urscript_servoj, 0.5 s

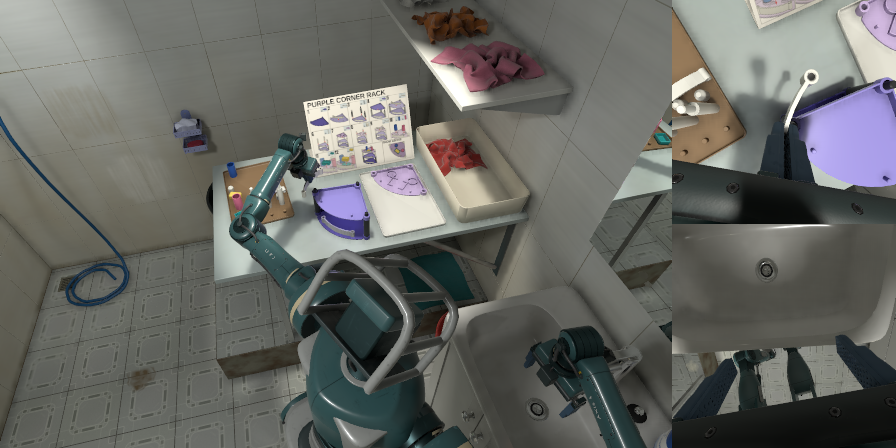R joints 107 52 -85 116 -72 102 -104, 381 -202 181, 0 0 -100, -18 -98 0, 110. L joints 87 105 -67 75 -95 90 2, 281 731 176, 29 18 -94, 54 -84 1, 3. Torso joints 347. Base. Camera -171 -304 1165, 31 60 -74, 85 -52 -6
servoj([1.8696, 0.9121, -1.4893, 2.0317, -1.2600, 1.7715, -1.8070]) # right
rq_move(0) # right
servoj([1.5233, 1.8355, -1.1745, 1.3135, -1.6580, 1.5656, 0.0384]) # left
rq_move(247) # left
set_torso([0.347])
set_base([0.000, 0.000, 0.0000])

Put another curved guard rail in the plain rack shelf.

servoj([1.8684, 0.9129, -1.4899, 2.0325, -1.2615, 1.7700, -1.8075]) # right
servoj([1.5184, 1.7903, -1.1968, 1.6052, -1.8447, 1.7230, 1.0466]) # left
rq_move(255) # left
